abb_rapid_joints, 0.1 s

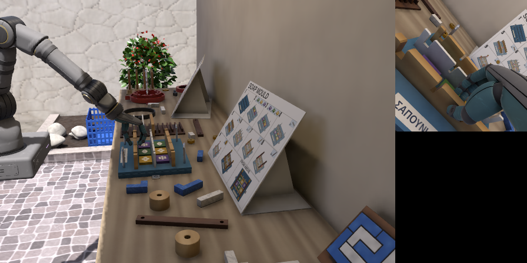R joints 34 17 17 116 42 12 -61, 516 -101 69, 6 -2 -100, 100 5 6, 18, tips 13 25 104, 18 54 105, 4 55 105. Torso joints 533. Base. Camera 531 -1267 490, 16 93 -32, 98 -17 0
MoveAbsJ [33.9,17.2,16.8,115.9,41.6,12.4,-60.7], vmax, fine, tool0;
g_MoveTo 17.8;
Set_thumb [12.8,24.6,104.0];
Set_index [18.2,54.5,105.1];
Set_middle [3.6,55.4,105.5];
Set_torso [533.3];
Set_base [0.0,0.0,0.0];

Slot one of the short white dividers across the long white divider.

MoveAbsJ [25.0,12.5,9.2,114.5,32.2,17.2,-47.1], vmax, fine, tool0;
g_MoveTo 19.5;
Set_thumb [12.4,24.0,104.8];
Set_index [18.1,55.6,105.9];
Set_middle [3.7,55.6,105.5];
Set_base [0.1,0.1,0.0];
